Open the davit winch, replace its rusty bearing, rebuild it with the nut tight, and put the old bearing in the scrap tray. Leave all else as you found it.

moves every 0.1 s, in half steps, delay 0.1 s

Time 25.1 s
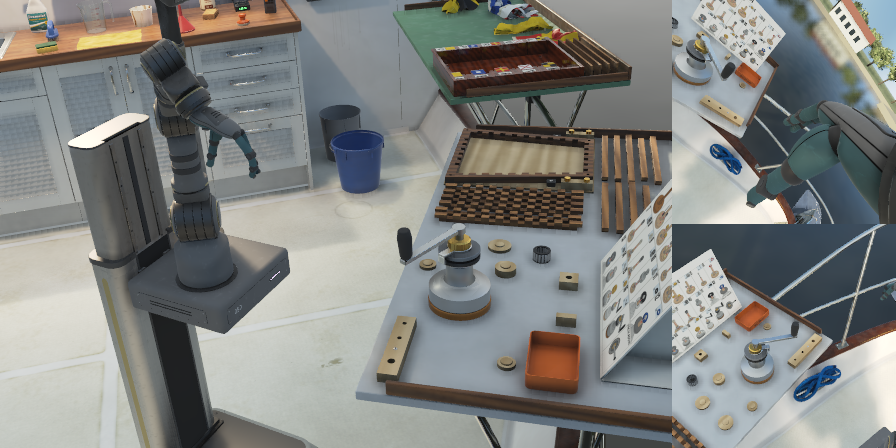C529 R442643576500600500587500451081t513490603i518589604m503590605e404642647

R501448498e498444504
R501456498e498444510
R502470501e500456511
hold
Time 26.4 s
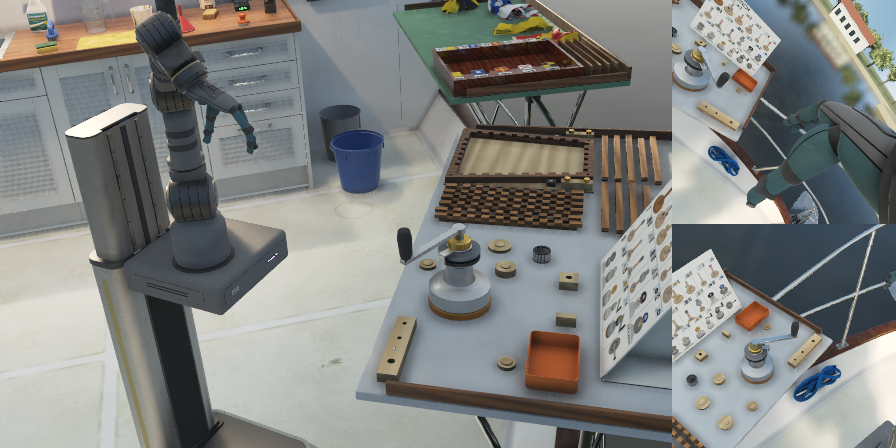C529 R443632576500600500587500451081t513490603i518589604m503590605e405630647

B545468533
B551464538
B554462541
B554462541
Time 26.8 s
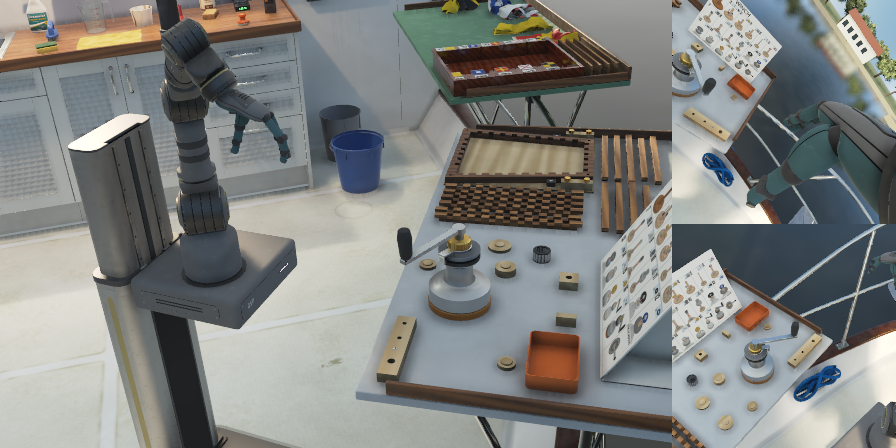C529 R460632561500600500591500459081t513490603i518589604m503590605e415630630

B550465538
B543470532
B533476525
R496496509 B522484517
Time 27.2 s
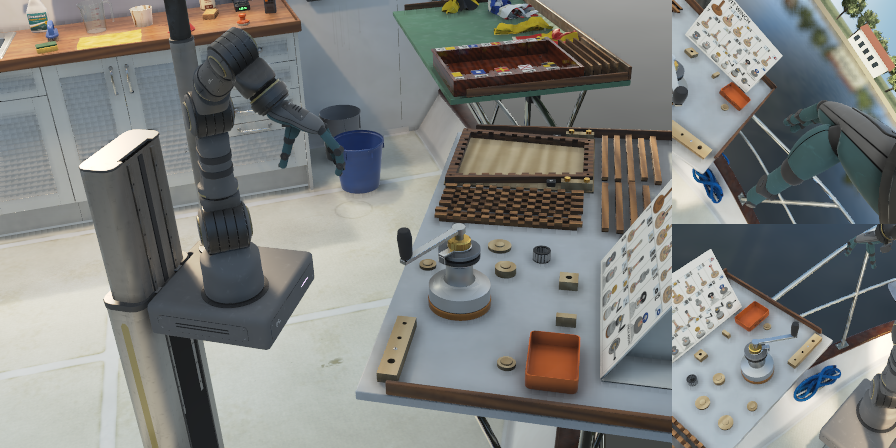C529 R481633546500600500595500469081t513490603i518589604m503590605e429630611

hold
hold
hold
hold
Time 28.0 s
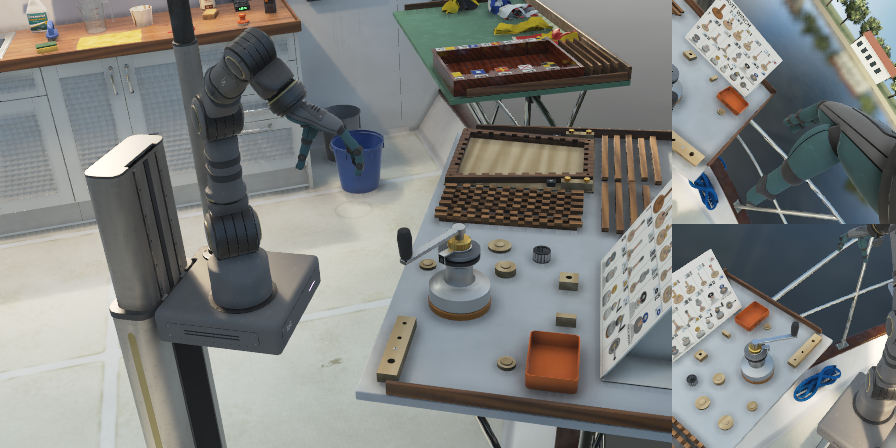C529 R487632544500600500596500472081t513490603i518589604m503590605e434630606

hold
Ri501500500
Rm501500500
Ri502500500m502500500
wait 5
R504504500500498500500
R520516509500488500500
R549542523500468500500
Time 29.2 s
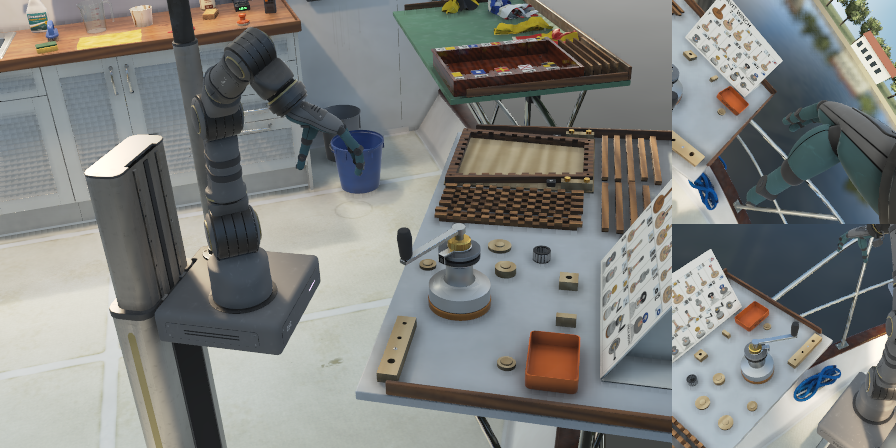C529 R487632544500600500596500472081t513490603i520589604m505590605e434630606

R583574549500446500500
R610608578501426498500
R622634611502412496500
R617650637503406493500e495500511
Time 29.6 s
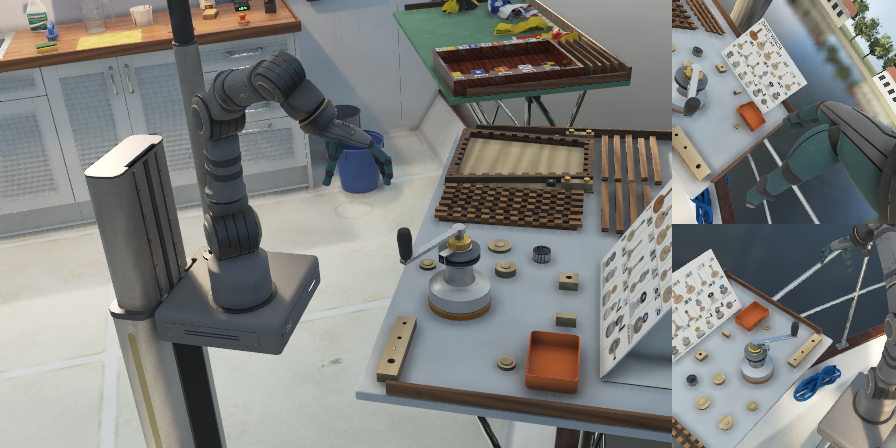C529 R500645552500600500600500502081t513490603i520589604m505590605e434630607

R599652654503408493500e492500508
R574642652504420491500
R548618632503436493500
R525582593502456494500
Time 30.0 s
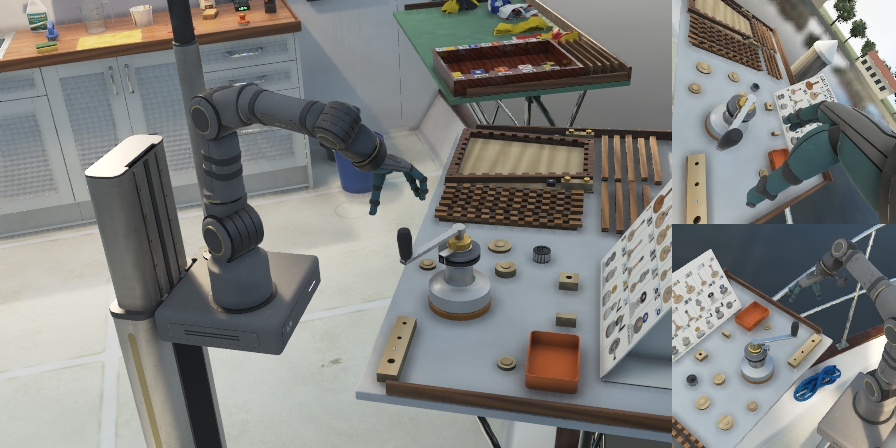C529 R516669576504600502587496550081t513490603i520589604m505590605e433630609

R510544552
R504516521501490498500
R500504504
hold
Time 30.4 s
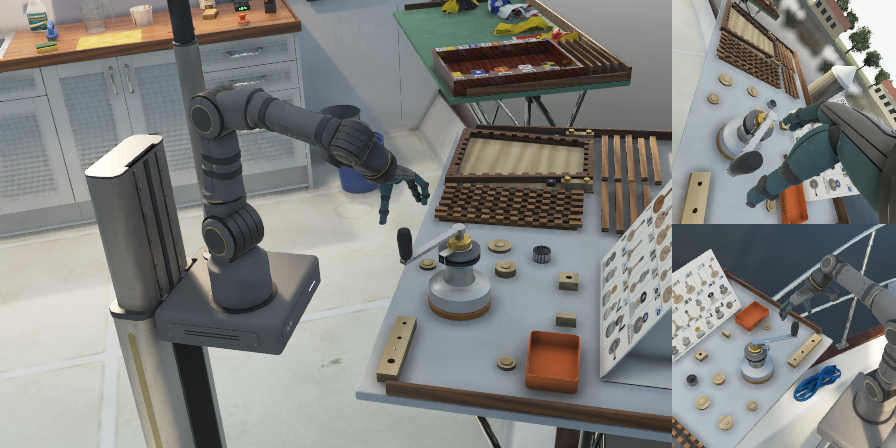C529 R518677586505600504578494562081t513490603i520589604m505590605e433630610

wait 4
R502498496
hold
hold
hold
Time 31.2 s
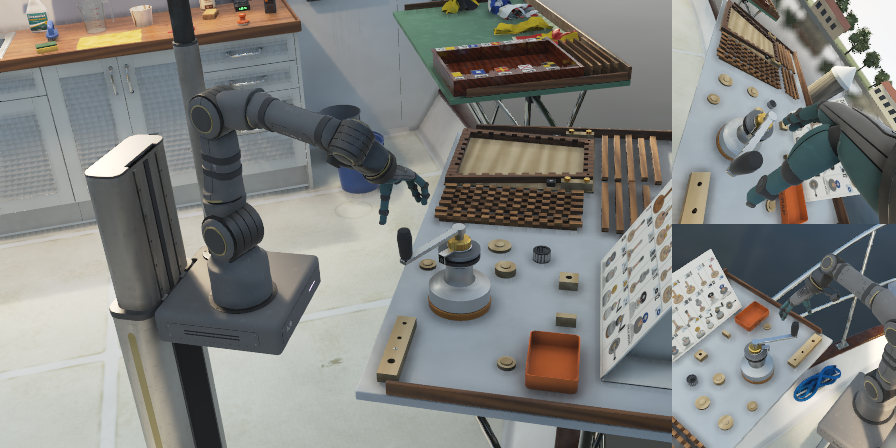C529 R518677586505600504578494562081t513490603i520589604m505590605e433630610

hold
R502522501t500504501i500493501m500496500
R502546501500498500500t500509501i500487501m500490500
R504564502t500511501i500486501m500488500
R504568502t500513500i500489500m500488500
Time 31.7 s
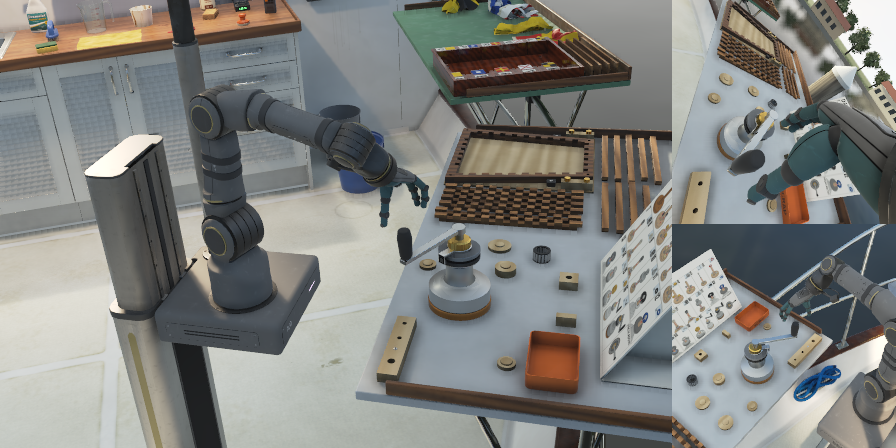C529 R518679586505600504578494562078t513493604i520582605m505586605e433630609

R504564502t500511500i500490500m500488500
R504560502t500511500i500496500m500488500
R504556502t500506500i500496500m500495500
R504552502t500505500i500496500m500495500
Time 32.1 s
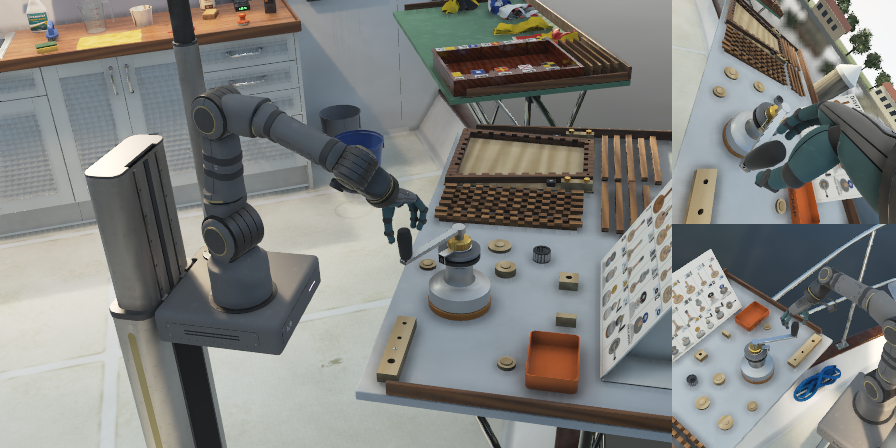C529 R518690586505600504578493563050t513507605i520569606m505570605e434630608

R502536501t500501500i500499500m500499500
Rt500507499i500497499m500495499
Rt500499500i500499500m500499500
Rt500506499i500496499m500497499
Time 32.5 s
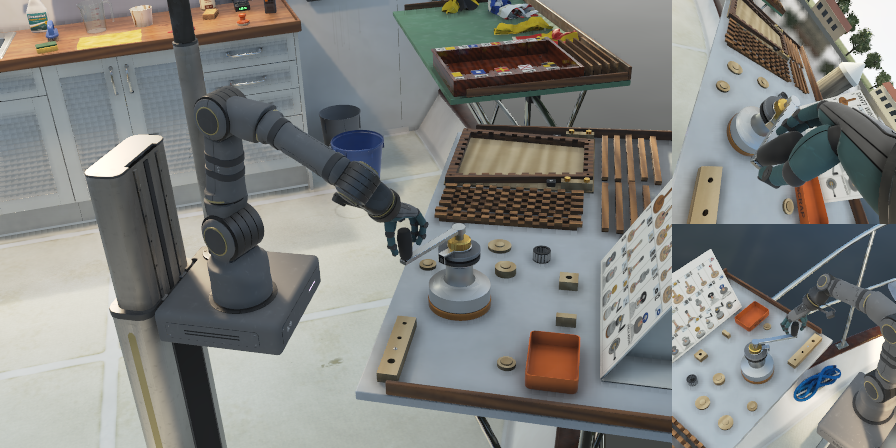C529 R519697586505600504578494563042t513512604i520567605m505566605e436630607

R501500498t500501500i500498500m500499500
Rt500504500i500495500m500496500
Rt500503501m500496501
Rt500504500i500496500m500496500
Rt500504500i500496500m500495500
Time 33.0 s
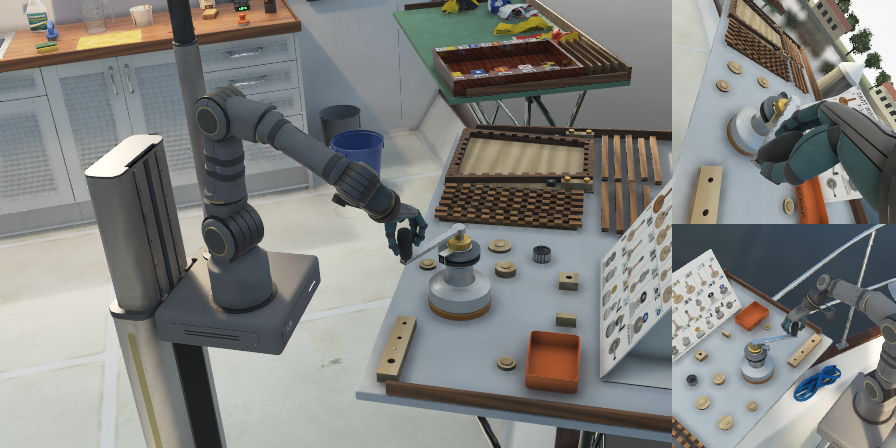C529 R519697586505600504578494563032t513517604i520561605m505562605e436630607

Rt500505500i500496500m500495500
Ri500496500m500495500
Rt500499500i500496500m500495500
Ri500498500m500499500
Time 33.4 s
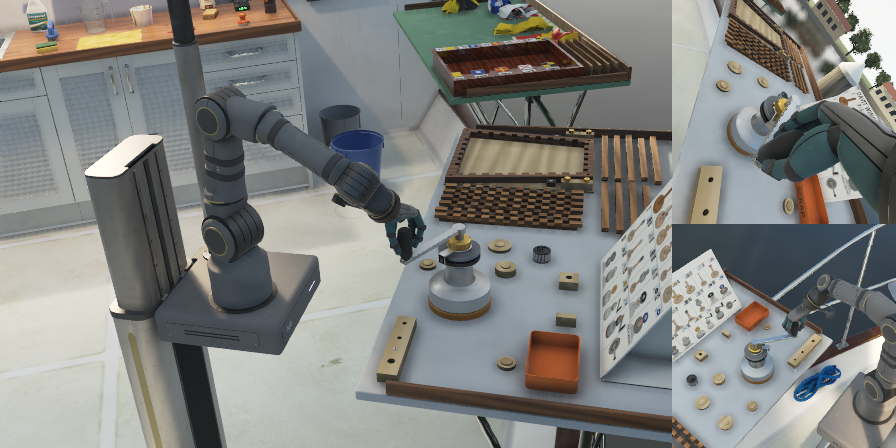C529 R519697586505600504578494563024t513520605i520557605m505556605e436630607

Rt500509498i500498499m500497499
Rt501517496i499495499m500495498
Rt502522494i499493498m500492497
Rt502520494i499492497m500492496
Ri499491497m500491496
hold
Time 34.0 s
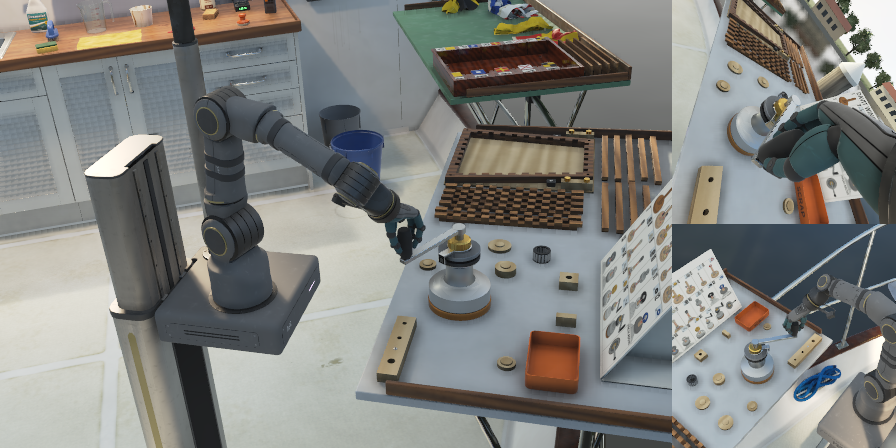C529 R519697586505600504578494563021t513522604i520556605m506555605e436630607

hold
R502492501
R504484502503500499500
R504480502
R504480500
R503482499
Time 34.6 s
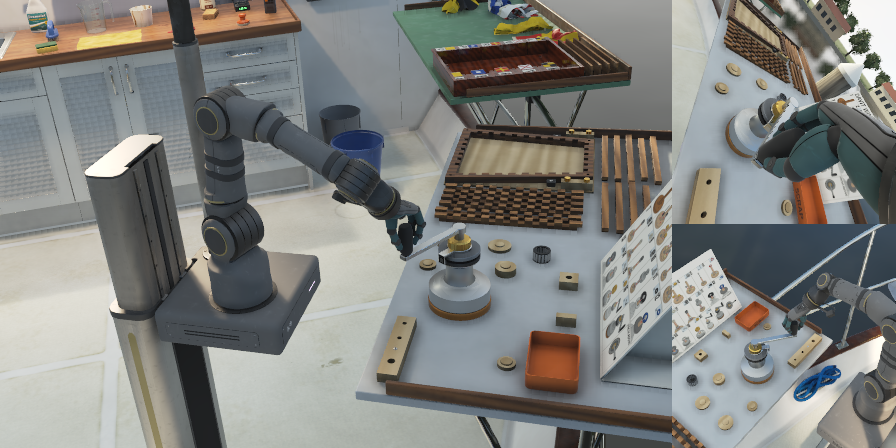C529 R519695587505600505578493563021t513522604i520556605m506555605e435630608

R503484499
R500480500
R500476500
R501464498
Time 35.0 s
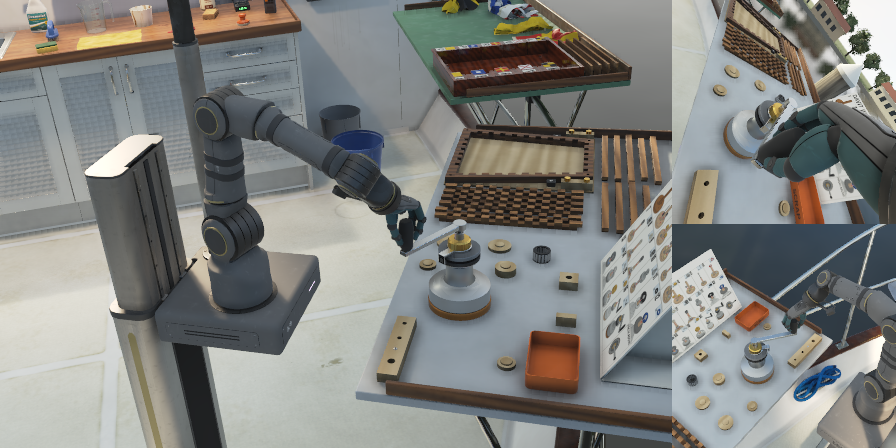C529 R519692587505600505578493563021t513523604i520556605m506555605e435630608

R501458498
R501466498
hold
hold
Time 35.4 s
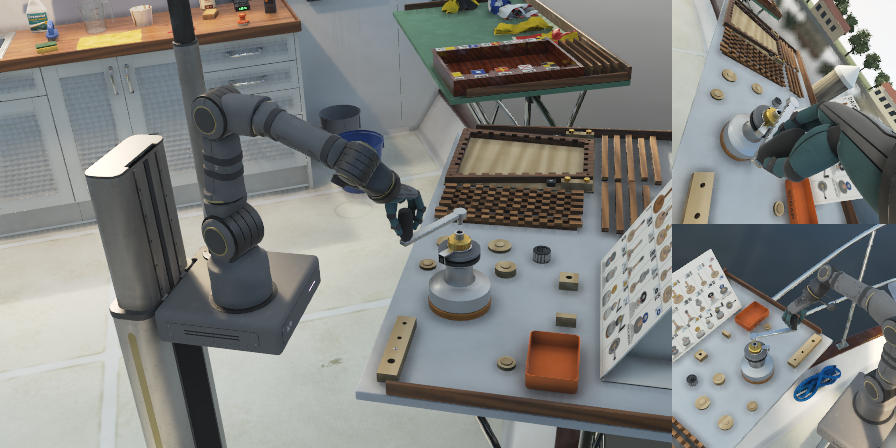C529 R519687587505600505578493563021t513523604i520556605m506555605e434630609

hold
R501498498
hold
R513498499
R538498503499498502500
R568500509497496503500
R591500511496494505500
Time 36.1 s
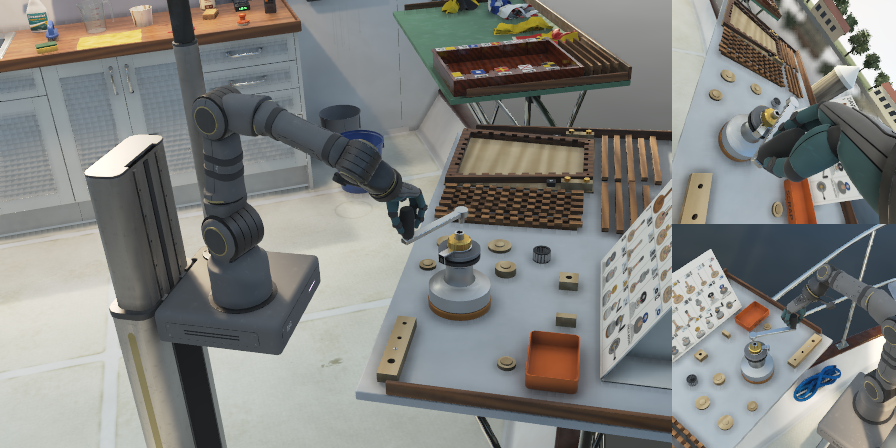C529 R521686587505600505578493563021t513523604i520556605m506555605e435630608

R606506513496494505500
R609510514496494505500
R609522514496496505500
R605532514497496503500
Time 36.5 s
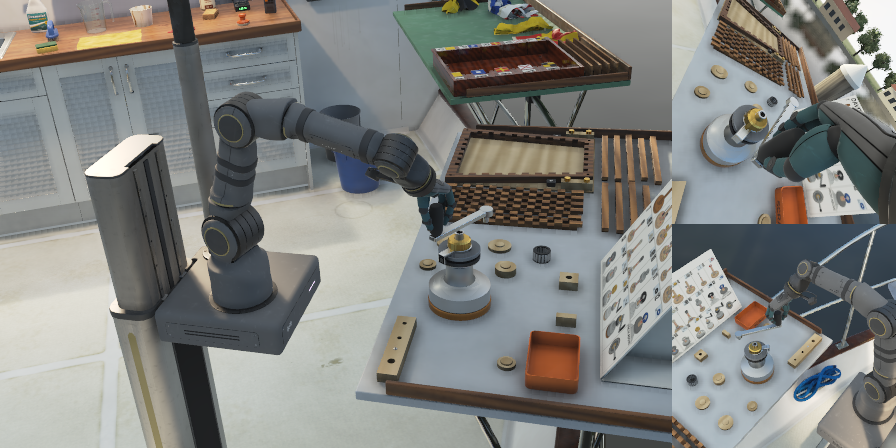C529 R536687589502600502575497566021t513523604i520556605m506555605e448633601

R601544513
R596554511498498499500
R589564510
R585572510
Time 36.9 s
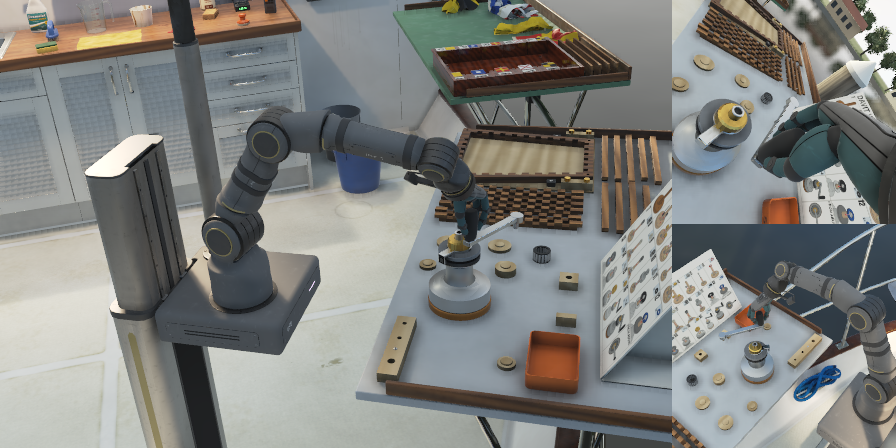C529 R553693591500600501574500567021t513523604i520556605m506555605e462640596

R580576511
R579578510
R577578509
R573576507
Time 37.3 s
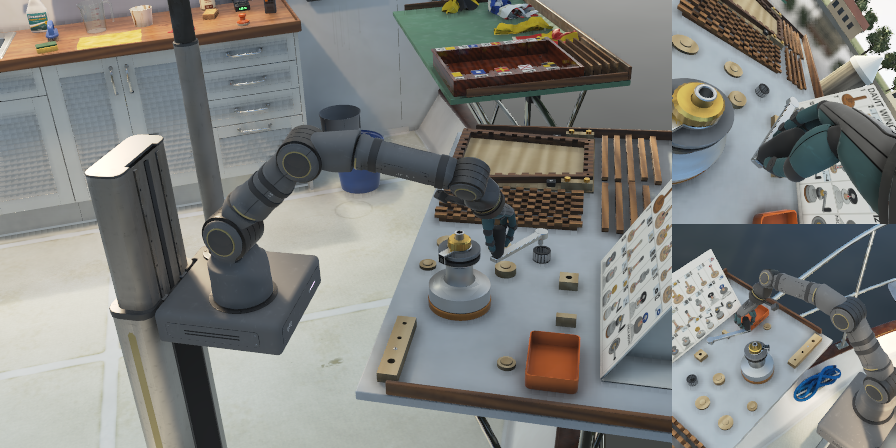C529 R567705593499600500574500567021t513523604i520556605m506555605e475650594

R565570506
R552560505
R541552505t503518495i498490498m499490496
R533546503
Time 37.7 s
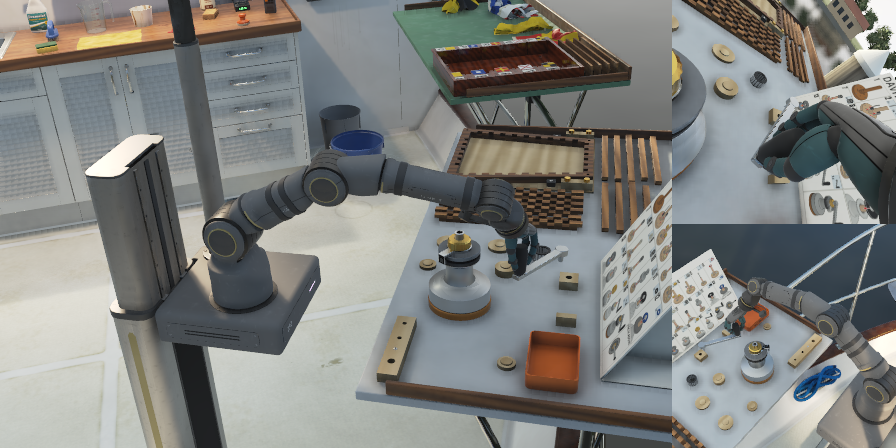C529 R578717594500600500574500567021t513523604i520556605m506555605e485663593

R525536502
R514522502
R506508501
hold
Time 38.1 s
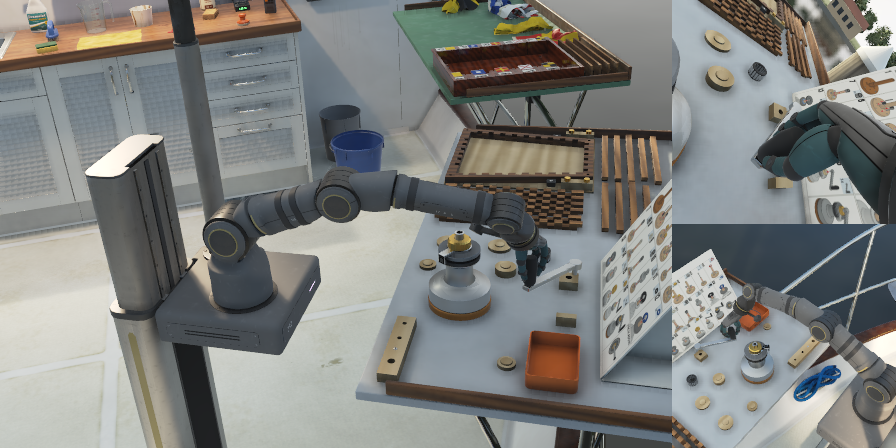C529 R583724595500600500574500567020t515523604i520557606m505555605e489671593

hold
Rt500518494i499489496
hold
hold
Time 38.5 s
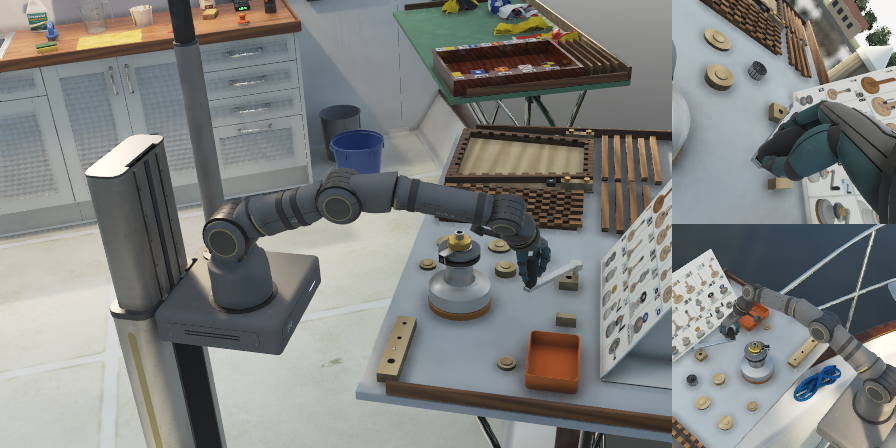C529 R583725595500600500574500567020t515523604i520556605m505555605e489671593

hold
R498496499
hold
hold
Rt499518495
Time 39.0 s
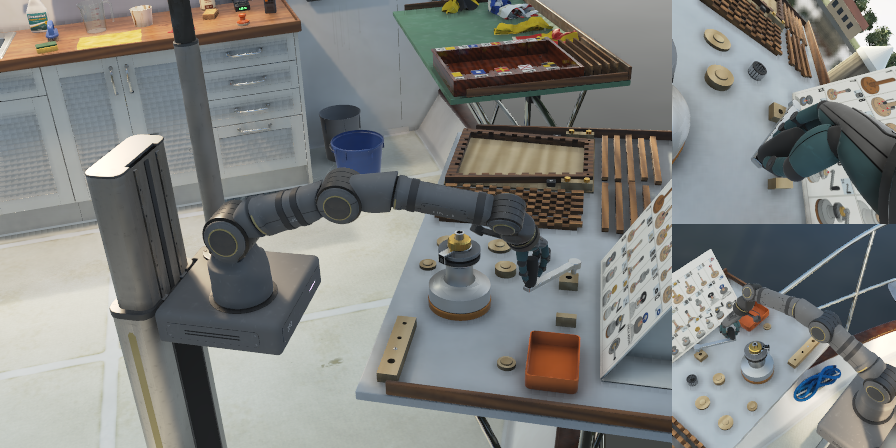C529 R583724595500600500574500567020t514523604i520556605m505555605e489671593

hold
hold
R495506502
R491514507
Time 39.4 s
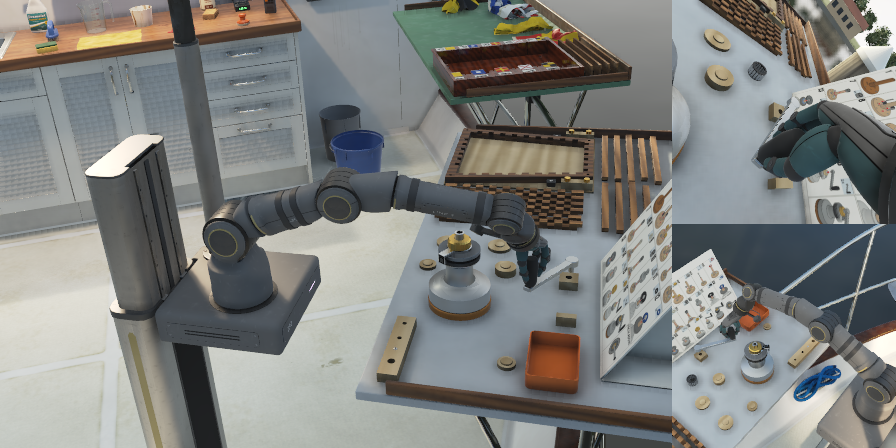C529 R583724595500600500574500567020t513522604i520556605m505555605e489671593

R490524509
R491528505
R495530502
R498530499
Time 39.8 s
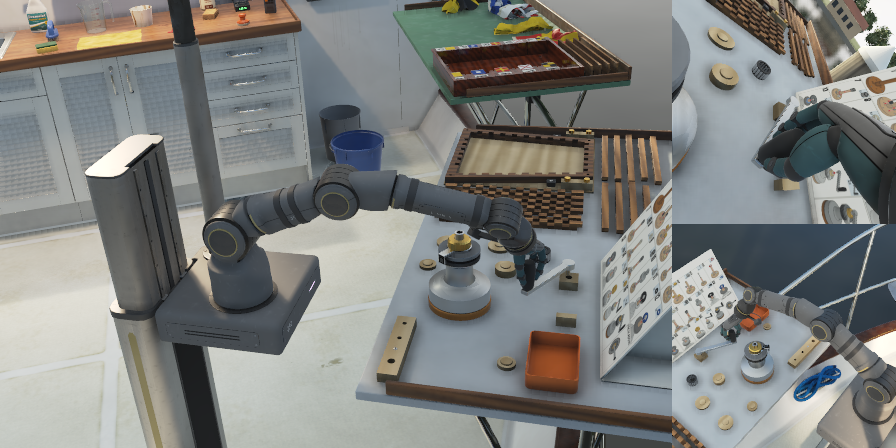C529 R581728596500600500574500567020t512522604i520556605m505555605e488669593

R498522499t502519494
hold
hold
hold
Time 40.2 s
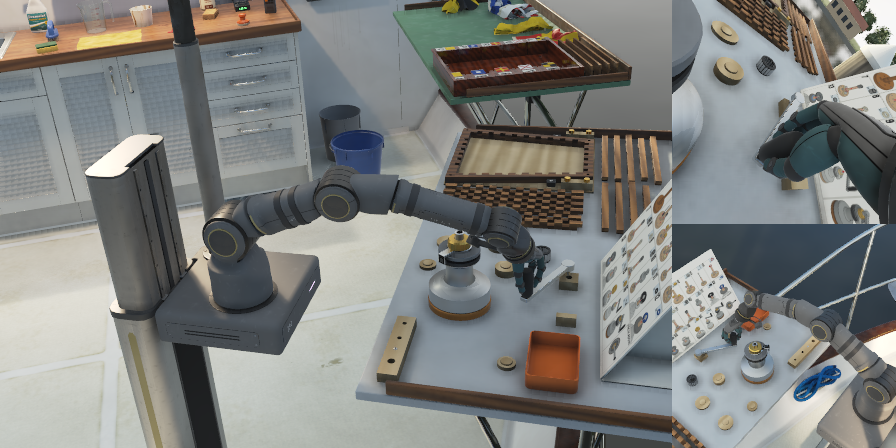C529 R581732596500600500574499567020t512522605i520555605m505554605e489670593

R500484500
R500470500
R500458500
R498456499
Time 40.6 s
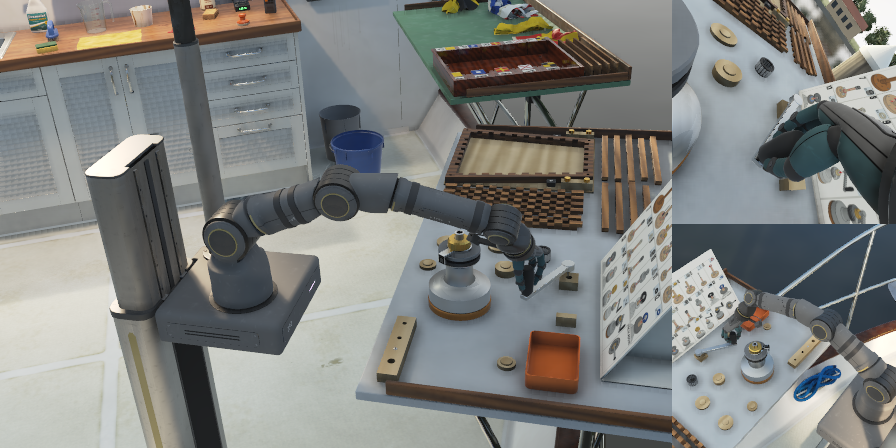C529 R581729597500600500574499567020t513522605i520555605m505554605e488669593

R498466499
hold
hold
R501496498
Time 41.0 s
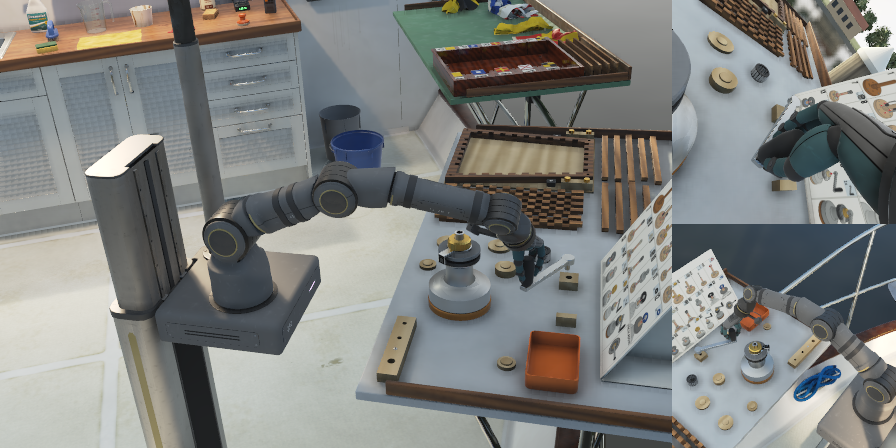C529 R581725597500600500574500567020t513522605i520555605m505555605e488668593

hold
hold
hold
R501508494
R504518491
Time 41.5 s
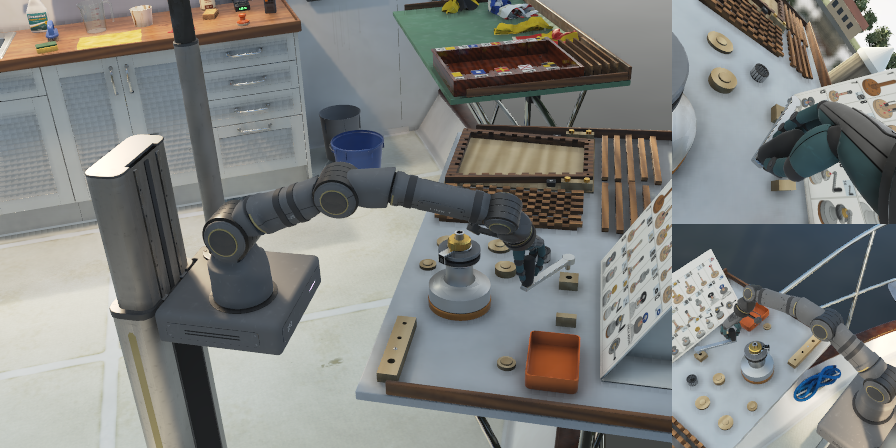C529 R581725596500600500574500567020t513522605i520555605m505555605e488668593

R505528489
R503534493
R502534494
R499534497
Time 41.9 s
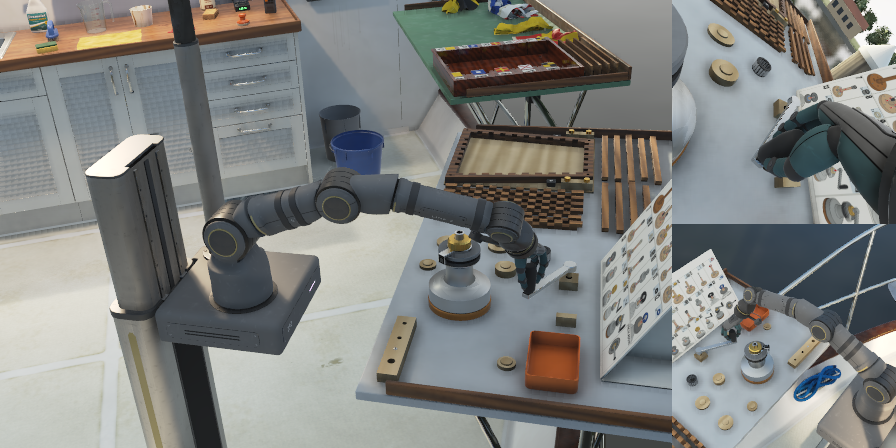C529 R582729595500600500574500567020t513522605i520555605m505555605e489671593

hold
R500512500
Rt503521494i498493499m500493498
hold
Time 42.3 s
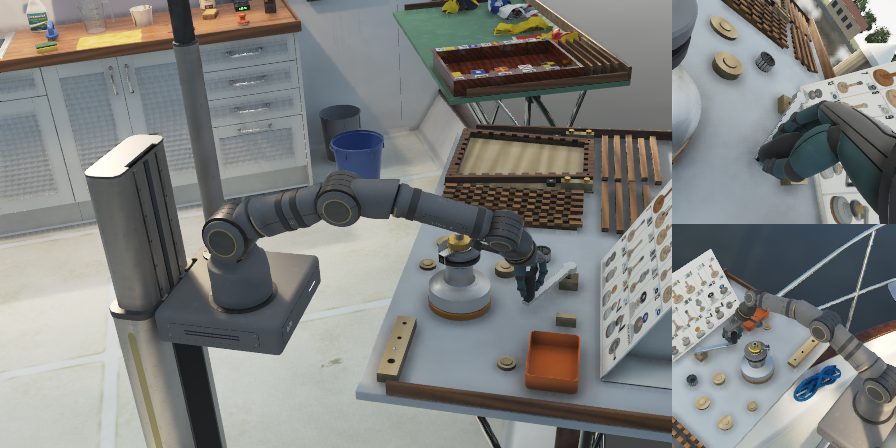C529 R582733595500600500574499567021t513520605i520554604m505553604e489672592

hold
hold
R501486503
R499472502
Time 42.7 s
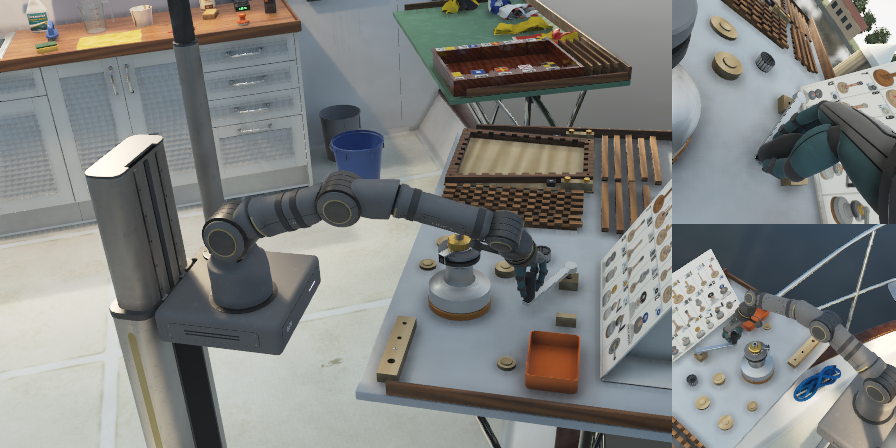C529 R582733595501600501574499567021t513521605i519554605m505554605e489672592

R500458500
R499456497t503521493i499492497
R499466497
hold
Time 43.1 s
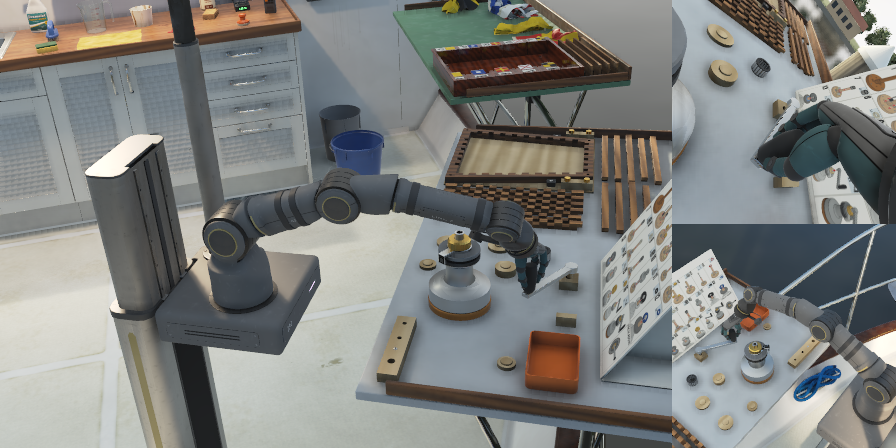C529 R582727595500600500574500567020t514523604i519556606m505555606e489671592

Rt501518495i499489497m500491496
R500496500
hold
hold
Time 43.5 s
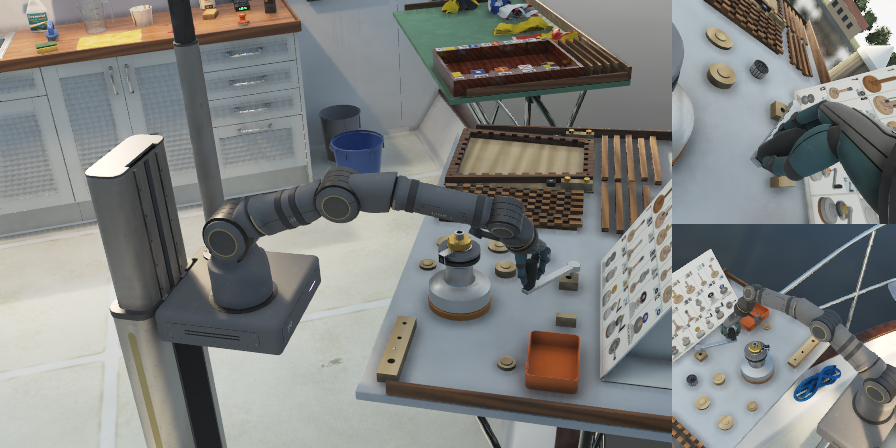C529 R582726595500600500574500567020t515523605i520556606m505555606e489670593

hold
R495502507
R493508512t500518494e495484511
R492516514
R494522508
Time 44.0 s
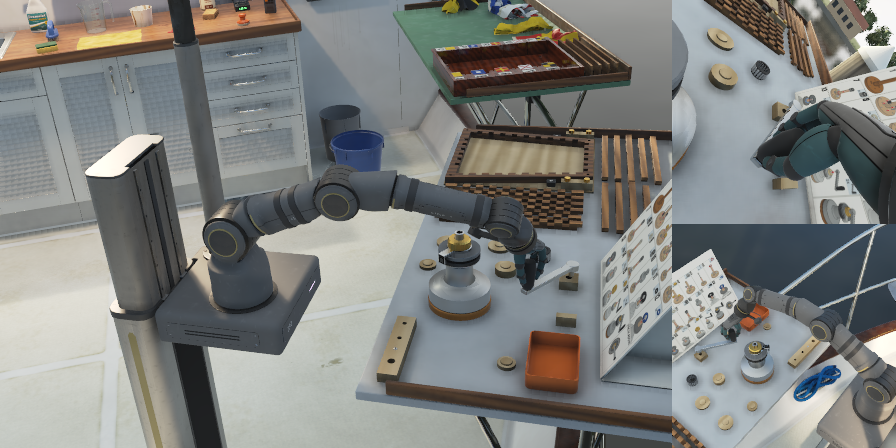C529 R581727596500600500574500567020t514523605i520556606m505555606e489670593

R497528501
R498528499
R500520500
R498512499
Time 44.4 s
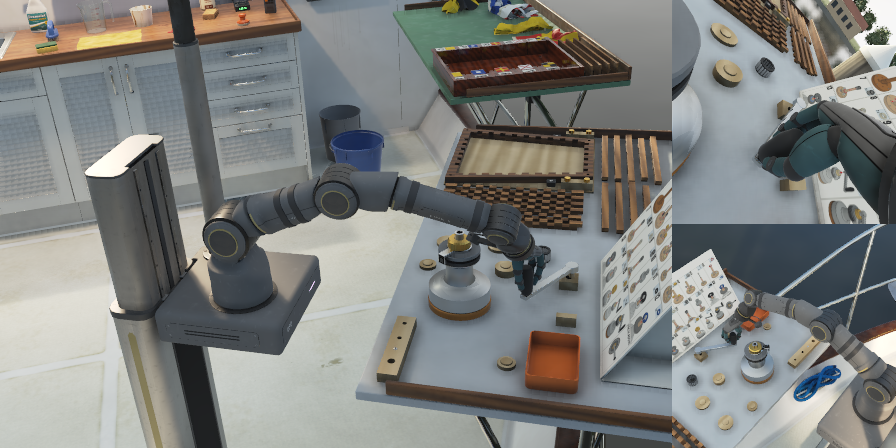C529 R581731597500600500574500567020t514522605i520556605m505554605e489669594

hold
hold
hold
R500484500t499519494
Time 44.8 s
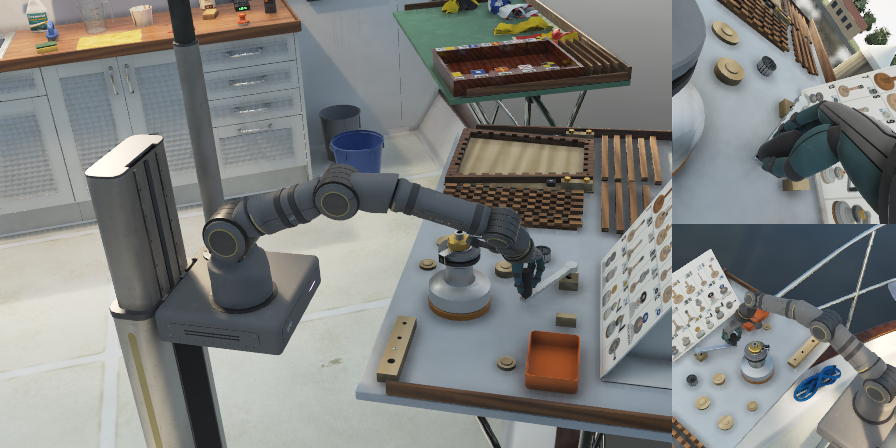C529 R581732597501600501574499567021t514522605i520555605m505554605e489669594

R500470500499500502500
R500456500
R498456499
R498466499
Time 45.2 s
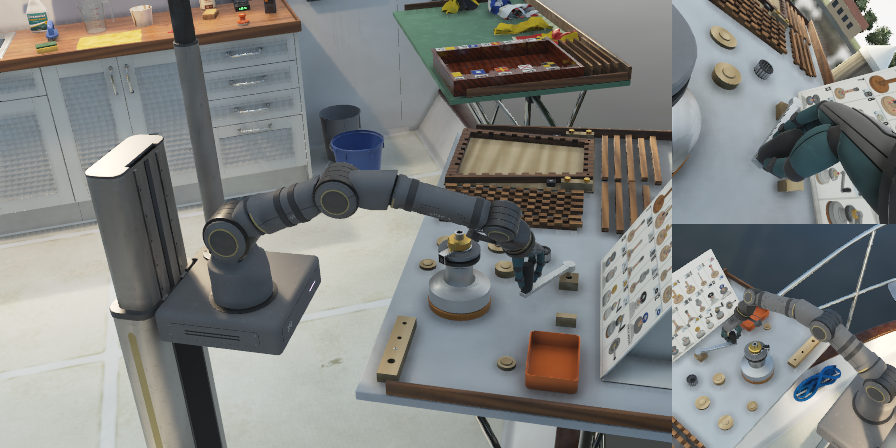C529 R581728597500600500574500567020t512522605i520555605m505555605e488669594

R498480499
hold
hold
hold
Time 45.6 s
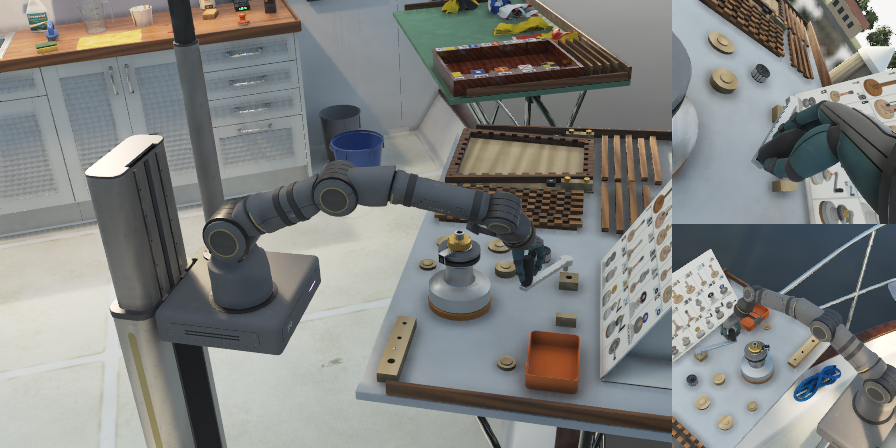C529 R581725597500600500574500567020t512522604i520555605m505555605e488668594

R506504492
R511512485t503519494
R512522483
R507528488501500498500
R503532493
